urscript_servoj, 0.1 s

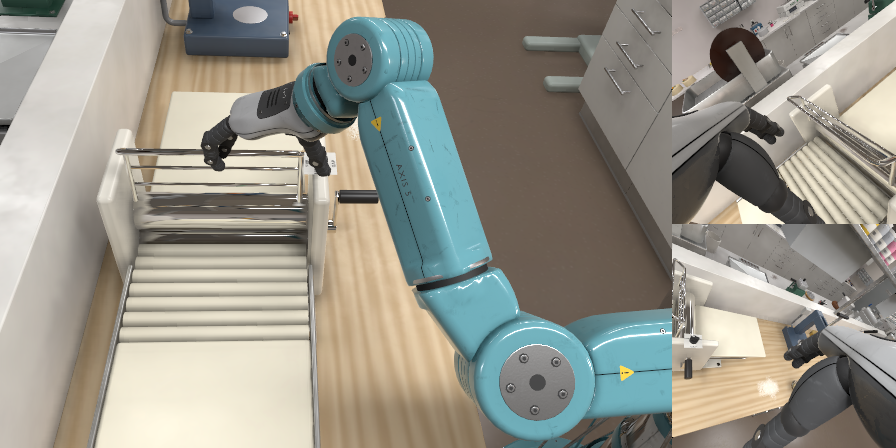R joints 132 -7 -83 52 -92 97 -121, 473 64 1494, 0 0 -100, 100 0 0, 96, tips 15 -12 123, 21 106 124, 4 106 125. L joints 74 50 -36 84 47 -94 53, 581 407 1301, 15 -20 -97, -82 -58 0, 96, tips 15 12 123, 21 -106 124, 4 -106 125. Torso joints 468. Camera 213 758 1749, 41 -54 -73, -75 -66 7
servoj([2.3034, -0.1289, -1.4420, 0.9040, -1.6057, 1.7001, -2.1070]) # right
rq_move(0) # right
set_thumb([0.015, -0.012, 0.123]) # right
set_index([0.021, 0.106, 0.124]) # right
set_middle([0.004, 0.106, 0.125]) # right
servoj([1.2848, 0.8666, -0.6285, 1.4706, 0.8172, -1.6404, 0.9332]) # left
rq_move(0) # left
set_thumb([0.015, 0.012, 0.123]) # left
set_index([0.021, -0.106, 0.124]) # left
set_middle([0.004, -0.106, 0.125]) # left
set_torso([0.468])

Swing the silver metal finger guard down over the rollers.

servoj([2.3023, -0.1277, -1.4420, 0.9081, -1.6057, 1.6995, -2.1038]) # right
servoj([1.3640, 0.7566, -0.7407, 1.4515, 0.6887, -1.6305, 0.9996]) # left
